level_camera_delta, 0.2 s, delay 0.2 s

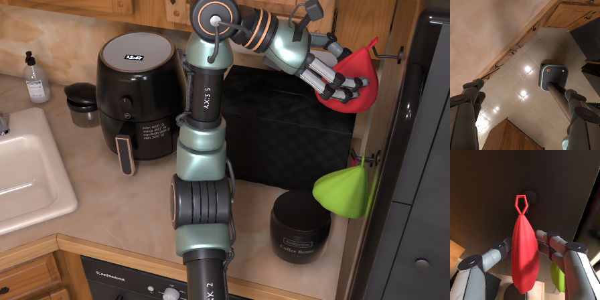R 195 430 688, 90 44 0, -9 17 -98, 36, tips 0 -27 145, 12 23 146, -12 28 146. L -776 641 209, 0 100 0, 88 0 47, 126, tips 0 75 145, 12 -74 147, -12 -74 147. Camera 1027, 0 64 76, 100 0 0

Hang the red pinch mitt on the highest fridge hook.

R505509498500500501485t500508498i500494498m500495499 L500500500500500500500
